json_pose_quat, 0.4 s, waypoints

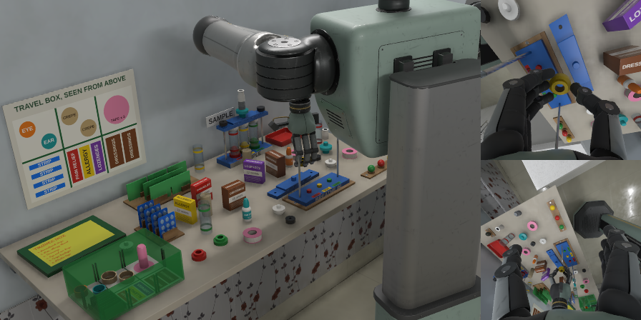R 443 -299 1210, 0 1 -100, -100 1 0, 126, tips 0 -75 145, 23 74 147, 0 74 147, -23 74 147. L 466 -5 1007, -4 1 -100, 99 -14 -4, 32, tips 0 24 144, 23 -18 146, 0 -26 147, -23 -18 146. Base. Camera -948 741 1759, 84 -33 -42, -39 -92 -6
{"right": {"position": [0.443, -0.299, 1.210], "rotation": [0.003, -0.703, 0.711, 0.004], "gripper": 0.126, "thumb": [0.000, -0.075, 0.145], "index": [0.023, 0.074, 0.147], "middle": [0.000, 0.074, 0.147], "ring": [-0.023, 0.074, 0.147]}, "left": {"position": [0.466, -0.005, 1.007], "rotation": [0.016, -0.755, -0.655, 0.014], "gripper": 0.032, "thumb": [0.000, 0.024, 0.144], "index": [0.023, -0.018, 0.146], "middle": [0.000, -0.026, 0.147], "ring": [-0.023, -0.018, 0.146]}, "base": [0.000, 0.000, 0.000]}

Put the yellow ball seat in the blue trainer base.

{"right": {"position": [0.443, -0.300, 1.210], "rotation": [0.006, -0.704, 0.711, 0.004]}, "left": {"position": [0.427, -0.039, 0.960], "rotation": [0.020, -0.725, -0.689, 0.021], "gripper": 0.019, "thumb": [0.000, 0.018, 0.143], "index": [0.023, -0.019, 0.145], "middle": [0.000, -0.017, 0.145], "ring": [-0.023, -0.018, 0.145]}}
